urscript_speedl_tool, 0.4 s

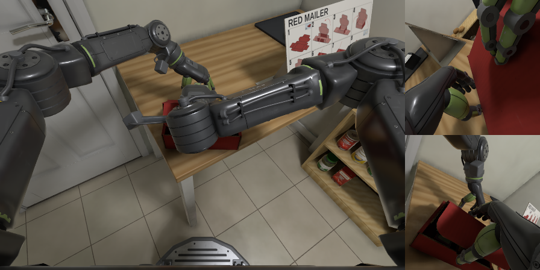R -24 384 341, 1 95 31, 3 -31 95, 94, tips 15 -8 124, 21 101 126, 4 101 125, -13 102 122, -28 101 104. L -17 457 479, 0 100 -7, -100 0 -7, 36, tips 16 -21 125, 21 -72 125, 4 -73 125, -13 -73 122, -27 -75 110. Base. Head 0 54. Camera 1328, 0 81 58, 100 0 0

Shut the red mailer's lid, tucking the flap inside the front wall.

speedl(in_tool([-0.001, 0.032, -0.032, 0.07, 0.00, -0.02]), a=5) # right
rq_move(15) # right
set_thumb([0.000, 0.006, 0.000]) # right
set_index([0.000, -0.003, -0.001]) # right
set_middle([0.000, -0.004, 0.000]) # right
set_ring([0.000, -0.010, 0.000]) # right
set_little([-0.001, -0.005, 0.004]) # right
speedl(in_tool([0.000, 0.000, 0.000, 0.00, 0.00, 0.00]), a=5) # left
rq_move(159) # left
set_thumb([-0.003, 0.000, -0.003]) # left
set_index([0.000, 0.000, 0.000]) # left
set_middle([0.000, 0.000, 0.000]) # left
set_ring([0.000, 0.000, 0.000]) # left
set_little([0.000, 0.000, 0.000]) # left
set_base([0.000, 0.000, 0.000])
set_head([0.00, 0.00])
